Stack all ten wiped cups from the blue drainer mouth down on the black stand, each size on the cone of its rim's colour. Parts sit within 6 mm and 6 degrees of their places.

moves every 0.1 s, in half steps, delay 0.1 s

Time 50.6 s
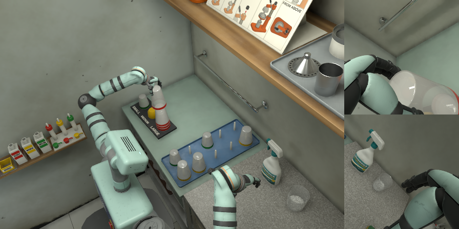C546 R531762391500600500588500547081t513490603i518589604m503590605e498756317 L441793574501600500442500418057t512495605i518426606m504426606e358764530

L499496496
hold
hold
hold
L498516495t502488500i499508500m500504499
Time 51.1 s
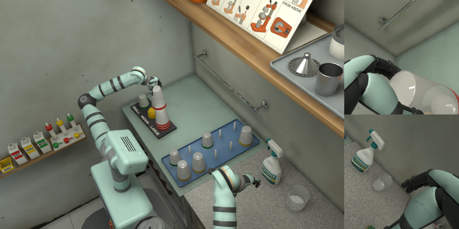C546 R531762391500600500588500547081t513490603i518589604m503590605e498756317 L441793573501600500442500418057t512495605i518426606m504426606e358764530

L499538496t502490500i499507500m500503499
L499556496t501491500i499506500
L499568496t500492500m500502500
L499576497
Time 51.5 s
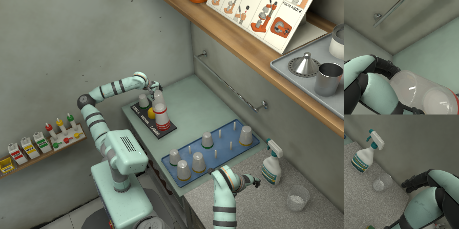C546 R531762391500600500588500547081t513490603i518589604m503590605e498756317 L441803573500600500442500418057t513495605i518426605m504426605e357764530

L499578497
L499570497t500493500i500506500
L497556497
L497538497i500505500
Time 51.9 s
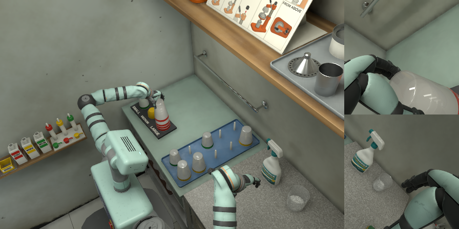C546 R531762391500600500588500547081t513490603i518589604m503590605e498756317 L441820573500600500442500418058t513496605i518426605m504426605e357765530

L499522497
L499510497
hold
Lt500493500
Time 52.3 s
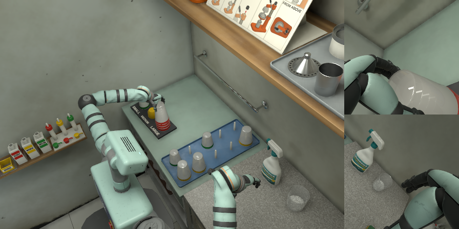C546 R531762390500600500588500547081t513490603i518589604m503590605e498756317 L441824572501600500442500418058t513496605i518425605m503425605e358765531

hold
Lt500495500i499504500m500502500
L498500499t500498500i500501500m500501500
L498498499t500501500i500499500m500499500
L498494499i500499500m500498500
L498488499t500502500i500498500m500498500
L499472496500502500500t500502500i500497500m500497500
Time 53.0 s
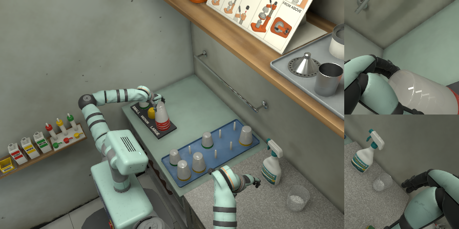C546 R531762391500600500588500547081t513490603i518589604m503590605e498756317 L441824573501600500442500418062t513498604i518424605m503424605e358765531

L503456491500504500500t500505500i500494500m500494500
L509452480500504500500t500505500
L518456466500504500500m500496500
L531470445500506500500
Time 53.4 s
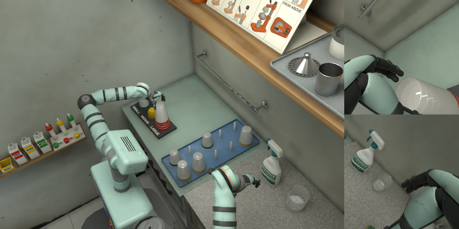C546 R531762391500600500588500547081t513490603i518589604m503590605e498756317 L443816570501600500440500420072t513503604i518418605m503419605e358764530

L542486428500506500500
L547500419500506500500
L551510414500508500500
L549516411500508500500
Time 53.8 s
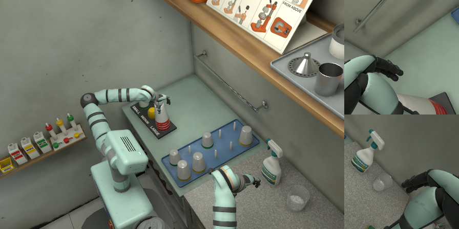C546 R531762391500600500588500547081t513490603i518589604m503590605e498756317 L453814554500600500436500423074t513504604i518418605m503418605e364764534

L549522413500508500500
L548524415498508499500
L548526415498508499500e576504518
L548526415498506499500
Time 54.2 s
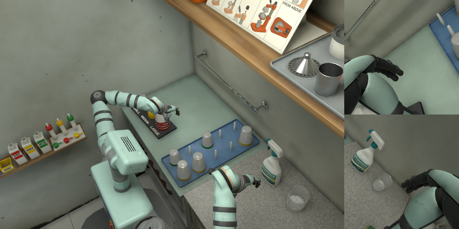C546 R531762391500600500588500547081t513490603i518589604m503590605e498756317 L463819538500600500432500426074t513504604i518418605m503418605e374766537

L548526415500506500500
L548528415500508500500
L548530415500508500500
L547530417498508499500
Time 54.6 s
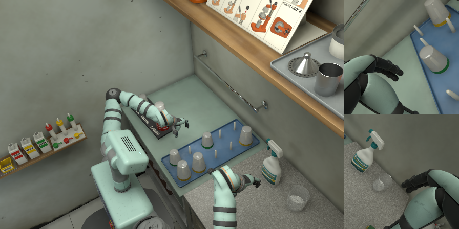C546 R531762391500600500588500547081t513490603i518589604m503590605e498756317 L476826517500600500428500430074t513504604i518418605m503418605e400768540

L547532419498508499500
L544532420501508498500
L542530428501506498500
L532526443498506499500
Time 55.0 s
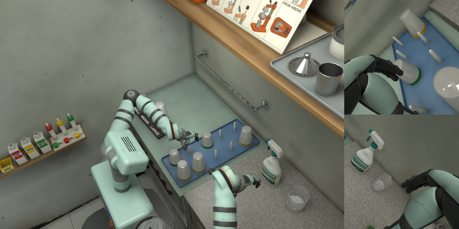C546 R531762391500600500588500547081t513490603i518589604m503590605e498756317 L486833501500600500425500434074t513504604i518418605m503418605e416772537

L520520460
L507510479
hold
hold
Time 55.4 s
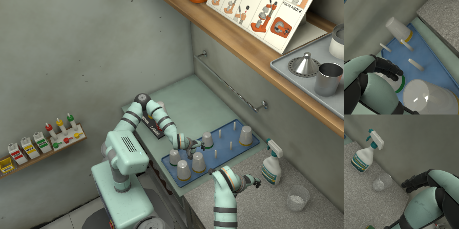C546 R532762390500600500588500547081t513490603i518589604m503590605e498756317 L491838492500600500423500436074t513504604i518418605m503418605e427775533

L497496501
hold
L499498502
L499498504
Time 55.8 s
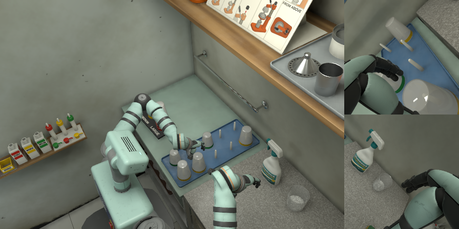C546 R531762391500600500588500547081t513490603i518589604m503590605e498756317 L491838492500600500423500436074t513504604i518418605m503418605e427775534

hold
hold
hold
L499524497t500494500i500506500m500505500
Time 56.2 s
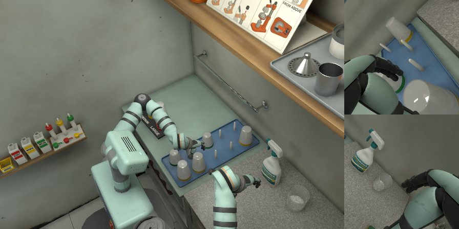C546 R531762391500600500588500547081t513490603i518589604m503590605e498756317 L491838492500600499423500436074t513504604i518418605m503418605e427775534

L499548496t500488500i500512500m500511500
L499544497t500488500i500512500m500512500
L498526499t500489500i500512500m500512500
L498510499t500498500i500501500m500499500
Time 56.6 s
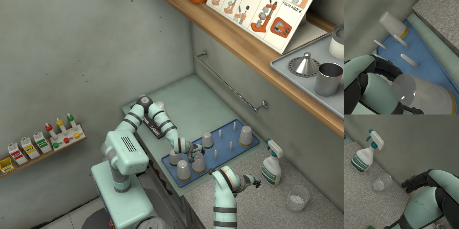C546 R532762391499600500588500547081t513490603i518589604m503590605e498756317 L492847492500600500423500436053t513494605i518428605m503429605e429781533

L496504499t500493500i500504500m500499500
Lt501487500i500506500m500500499
Lt501486499i500508500m500503499
Lt501485499i499511499m500505499
